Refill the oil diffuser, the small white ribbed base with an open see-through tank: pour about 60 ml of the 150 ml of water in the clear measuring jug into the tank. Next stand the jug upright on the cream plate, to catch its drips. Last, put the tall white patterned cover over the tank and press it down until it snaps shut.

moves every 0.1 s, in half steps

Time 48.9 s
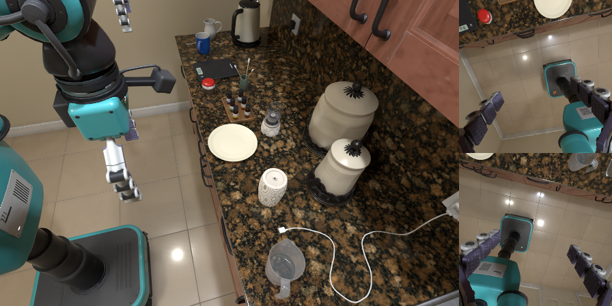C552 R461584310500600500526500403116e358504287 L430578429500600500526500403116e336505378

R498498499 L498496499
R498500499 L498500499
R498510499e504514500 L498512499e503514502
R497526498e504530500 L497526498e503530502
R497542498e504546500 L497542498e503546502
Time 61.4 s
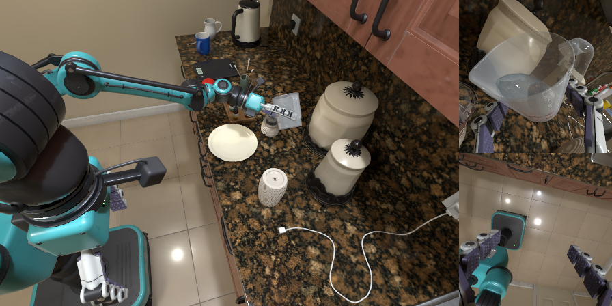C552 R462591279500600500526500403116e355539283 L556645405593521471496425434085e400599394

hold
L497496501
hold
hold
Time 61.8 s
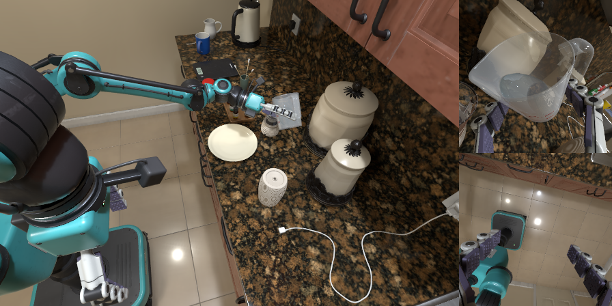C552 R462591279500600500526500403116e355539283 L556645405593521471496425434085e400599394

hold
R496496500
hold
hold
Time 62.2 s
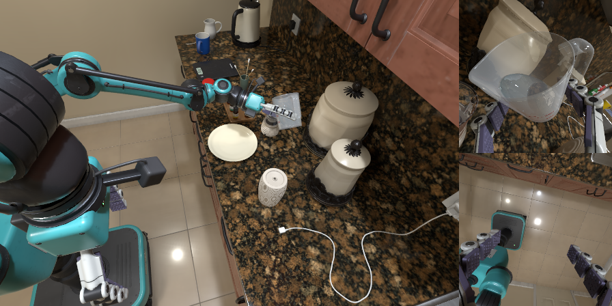C552 R462591279500600500526500403116e355539283 L556645405593521471496425434085e400599394

hold
hold
L497492501497500498500
L497488501490500497500
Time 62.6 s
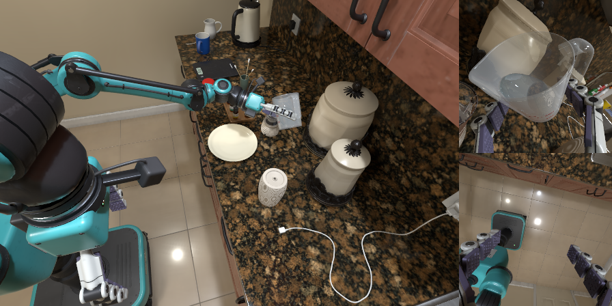C552 R462591279500600500526500403116e355539283 L556645405593521471496425434085e400599394

L496486502484500495500
L495484504482500496500
L495484504482500496500
L495484504483500494500
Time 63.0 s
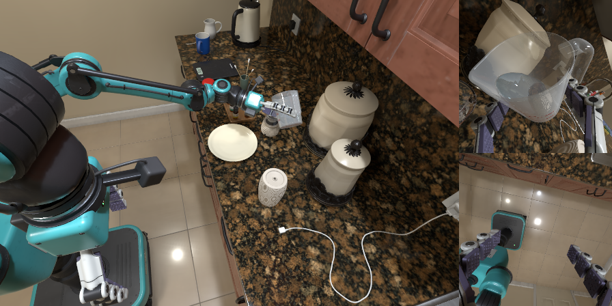C552 R462591279500600500526500403116e355539283 L556643406594515469494419442085e400600395

L496486502485500493500
L496486502487500494500
L496486502488500497500
L496486502488500497500
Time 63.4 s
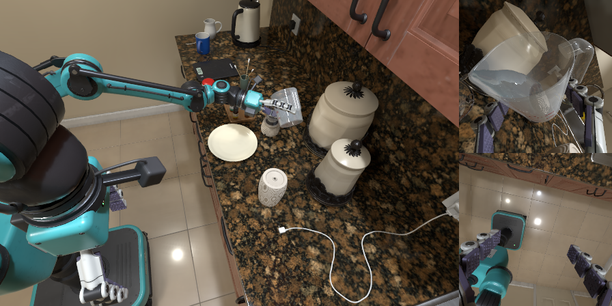C552 R462591279500600500526500403116e355539283 L556641406594510468492414449085e400601395

L496486502488500497500
L496486502489500495500
L496486502489500495500
L497488501490500497500
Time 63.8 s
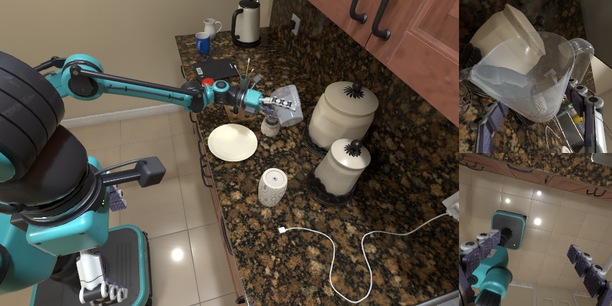C552 R462591279500600500526500403116e355539283 L556640406594505468490411456085e400602396

L497490501
L497492501497500498500
L497492501498500499500
hold
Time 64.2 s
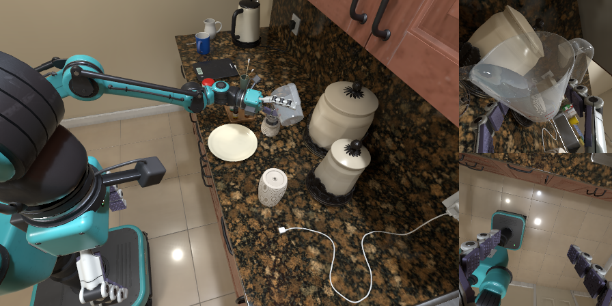C552 R462591279500600500526500403116e355539283 L556639407595503467489409459085e400602396

hold
hold
hold
hold
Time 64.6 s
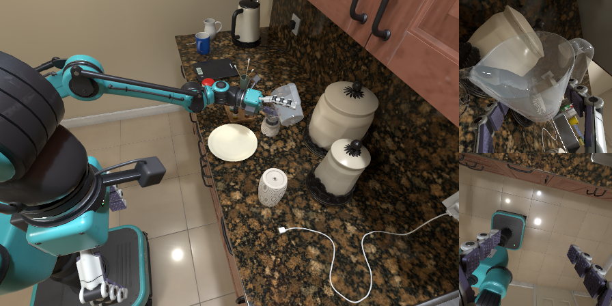C552 R462591279500600500526500403116e355539283 L556639407595503467489409459085e400602396

hold
hold
hold
hold
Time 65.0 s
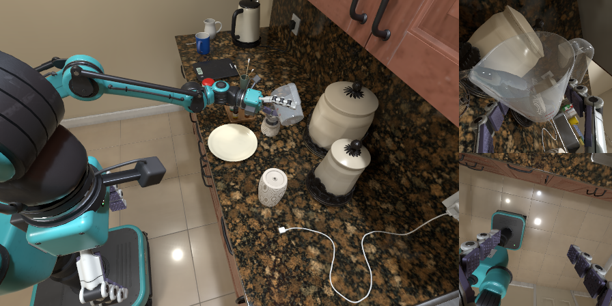C552 R462591279500600500526500403116e355539283 L556639407595503467489409459085e400602396

hold
hold
L496496500
L497498498502500501500
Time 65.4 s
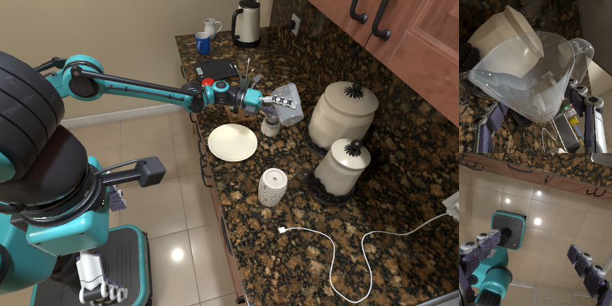C552 R462591279500600500526500403116e355539283 L556639407595503467489409459085e400602396

L497502498508500502500
L498506496516500505500
L498510496522500506500
L498512496526500507500
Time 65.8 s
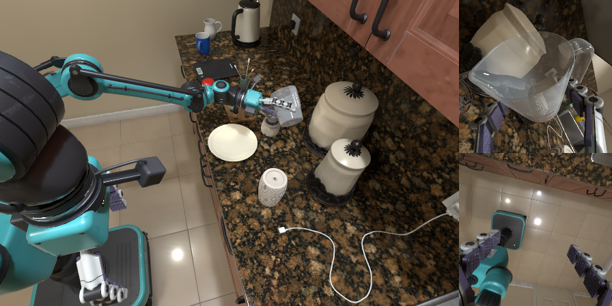C552 R462591279500600500526500403116e355539283 L556641406594508468491413452085e400601396

L498512499526500507500
L498512499525500506500
L497510501520500505500
L497506501514500504500
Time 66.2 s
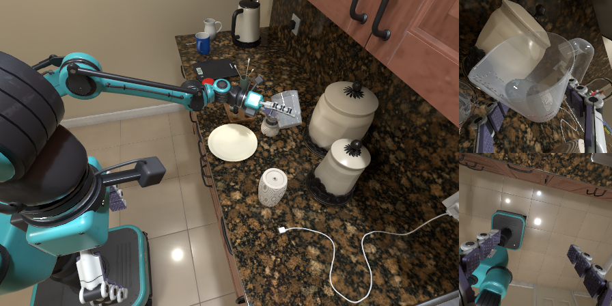C552 R462591279500600500526500403116e355539283 L556644406594517470494421439085e400600395

L497500501508500502500
hold
hold
hold
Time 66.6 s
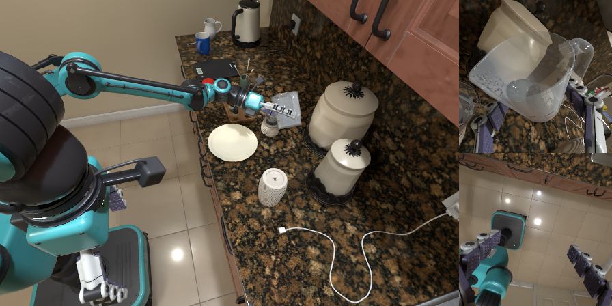C552 R462591279500600500526500403116e355539283 L556645406594519470495423436085e400600395

hold
hold
L495494497
hold
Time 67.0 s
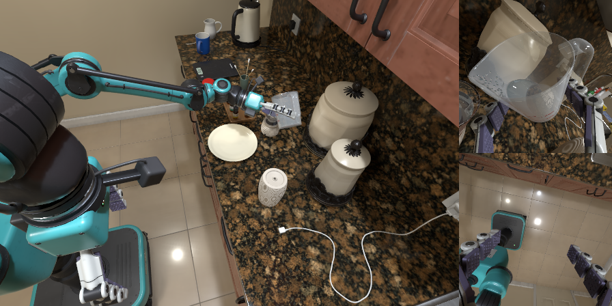C552 R462591279500600500526500403116e355539283 L556645406594519470495423436085e400599395

hold
hold
hold
hold
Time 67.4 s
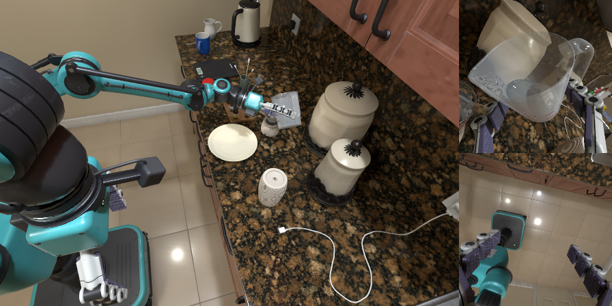C552 R462591279500600500526500403116e355539283 L556644406594519470495423437085e400599394

hold
hold
hold
hold
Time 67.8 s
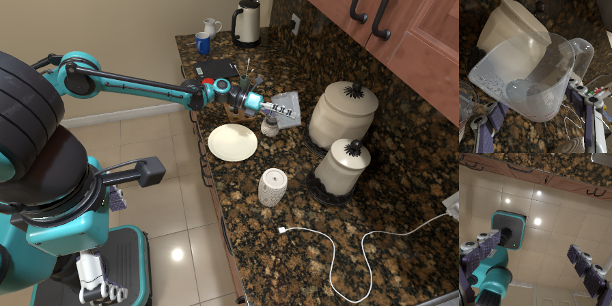C552 R462591279500600500526500403116e355539283 L556644406594519470495423437085e400599394

hold
L488500500506500501500
L478508501512500503500
L460518504523500505500
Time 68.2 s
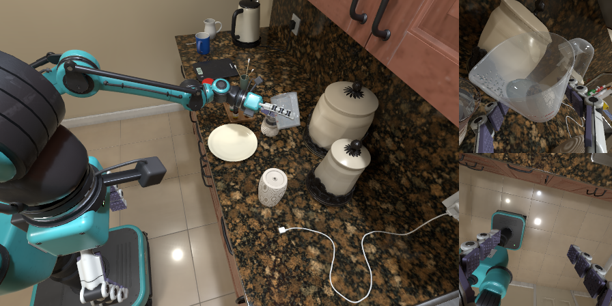C552 R462591279500600500526500403116e355539283 L554645406594520471496425434085e399597394

L445528506533500508500
L432534508539500512500
L428536507544500513500
L425536508544500513500
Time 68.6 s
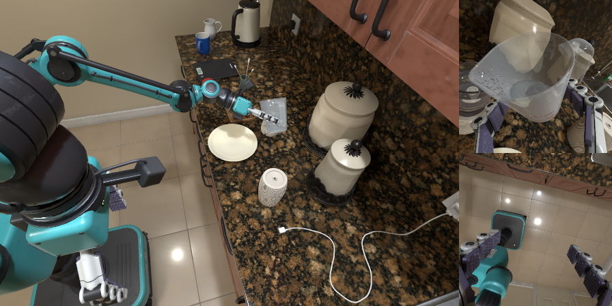C552 R462591279500600500526500403116e355539283 L544652407592531477500441419085e395587393

L425536508544500513500
L425536508546500514500
L425536508546500514500
L424534510546500514500
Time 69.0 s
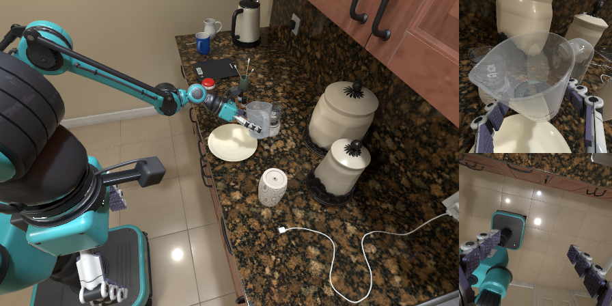C552 R462591279500600500526500403116e355539283 L531659408590543487503466406085e390577391

L424534510544500513500
L421536510541500513500
L419540509538498511500
L427546509530498509500
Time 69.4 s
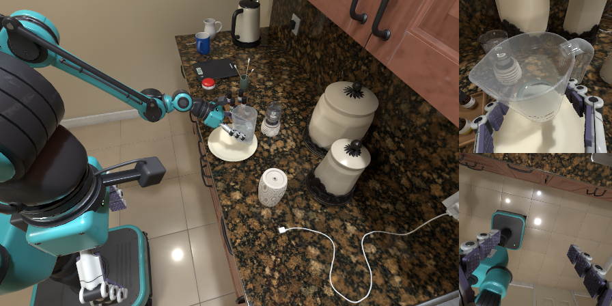C552 R462591279500600500526500403116e355539283 L517666410586551500505491401085e386571388

L440550506519500507500
L462548505510500503500
L482542503
L493530503
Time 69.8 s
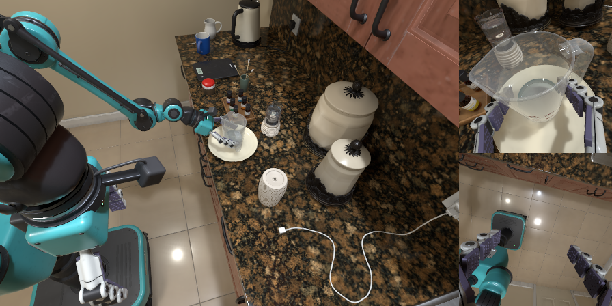C552 R462591279500600500526500403116e355539283 L509675411585552504505500400085e387573389

L497516501
hold
hold
hold
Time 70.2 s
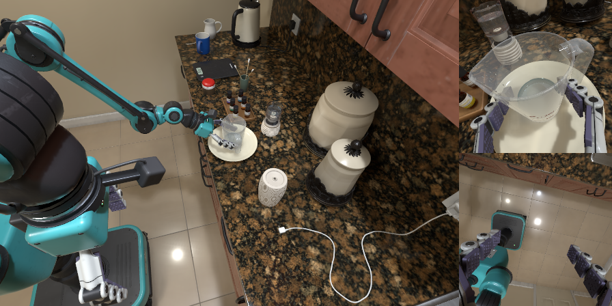C552 R462591279500600500526500403116e355539283 L509678411585553505505500400085e388574389

hold
L498498499500500500510
hold
hold
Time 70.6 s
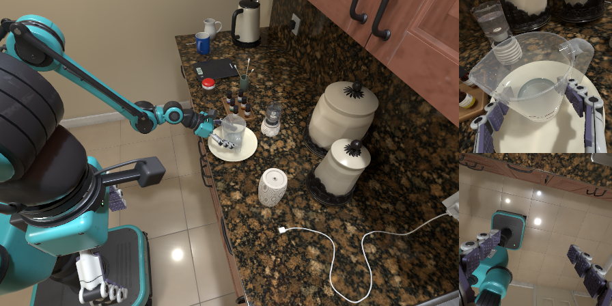C552 R462591279500600500526500403116e355539283 L509678411585553504505500400085e388574389

hold
hold
L497496501
L493494500
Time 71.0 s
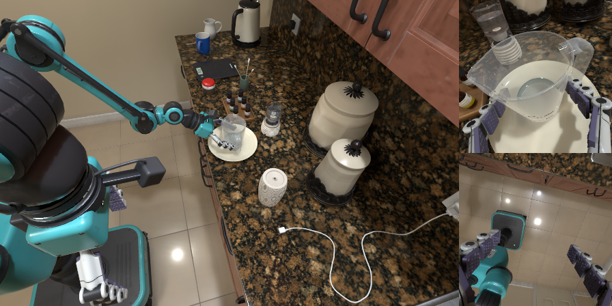C552 R462591279500600500526500403116e355539283 L509678411585553505505500400096e388575389

L486488501
L471478498
L452466499
L431454493
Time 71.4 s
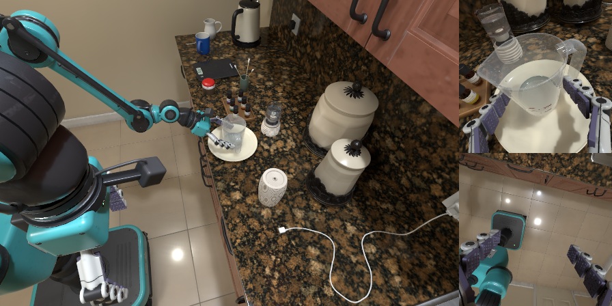C552 R462591279500600500526500403116e355539283 L505675411585553505505500400096e385571389

L419444486
L421438468500502500504
L435436446
L458442423501504498506
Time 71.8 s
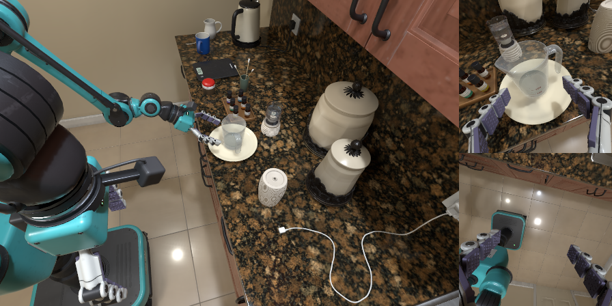C552 R461591279500600500526500403116e355539283 L492665406585553504505500400099e375559385

L487452403502506497500
L514464392500506496503
L536476386499506497500
L547482384499506497500
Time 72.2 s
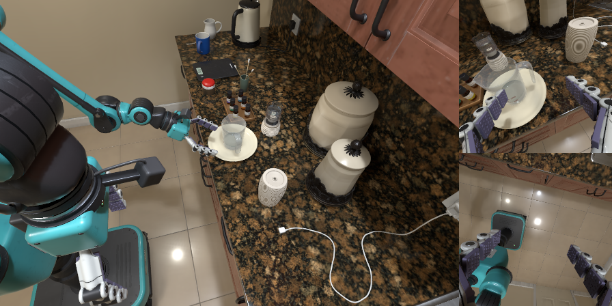C552 R462591279500600500526500403116e355539283 L492658387586552502502500400105e371555377

L553486382499506497500
L558488386499506495500
L566496392499506495500
L573504404500506496500
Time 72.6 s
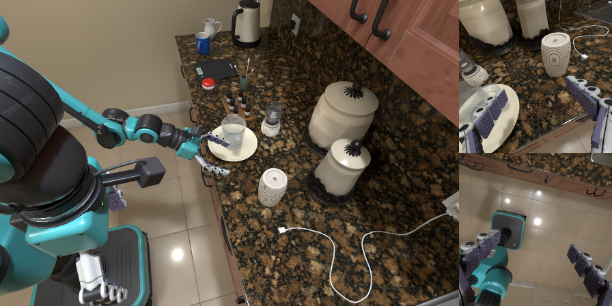C552 R462591278500600500526500403116e355539283 L503657367587550499499500400105e375558369

L579512417499506497500
L571514433499506497500
L554512453
L533506473
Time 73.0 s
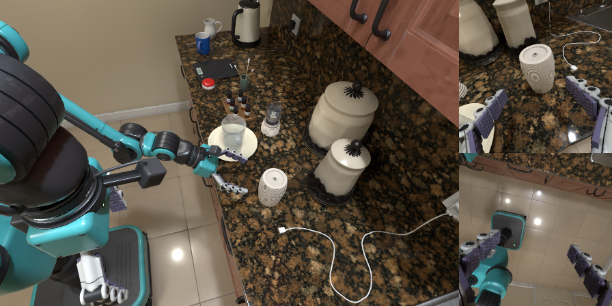C552 R462591278500600500526500403116e355539283 L517660354587549496495500400105e383565363

L513500489
hold
hold
hold
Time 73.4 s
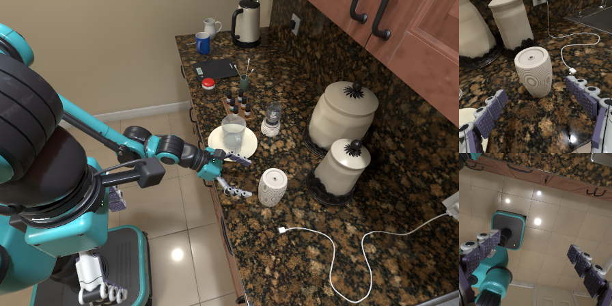C552 R462591278500600500526500403116e355539283 L519660352587549496495500400105e384567363

hold
hold
L498498503
hold
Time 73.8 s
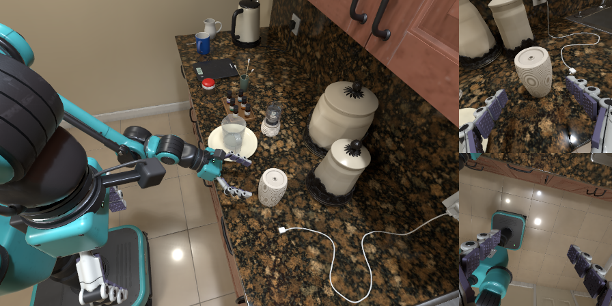C552 R462591278500600500526500403116e355539283 L519660352587549496495500400105e384567363

hold
L498496503
hold
hold
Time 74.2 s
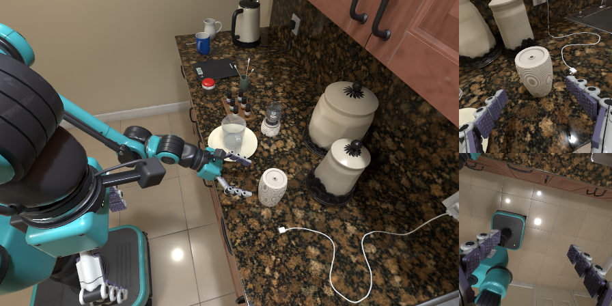C552 R462591278500600500526500403116e355539283 L519660352587549496495500400105e384567363

hold
L509502501
L523510500
L545522499
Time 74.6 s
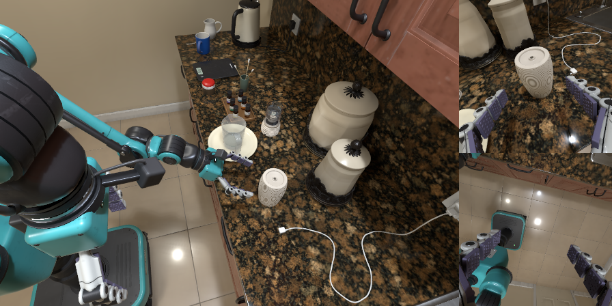C552 R462591278500600500526500403116e355539283 L520661352587549496495500400105e386568363

L560532497
L570536496
L569536498
L559530499
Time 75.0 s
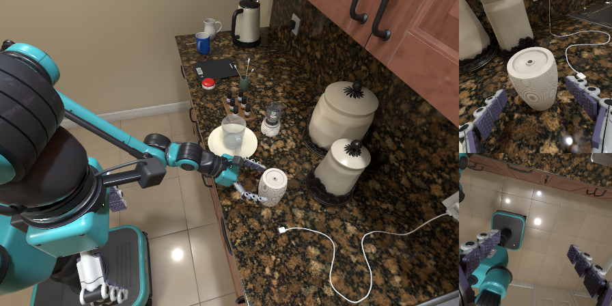C552 R462591278500600500526500403116e355539283 L533668352587549496495500400105e394579362

L548524499
L533516499
L521508501
L509502501
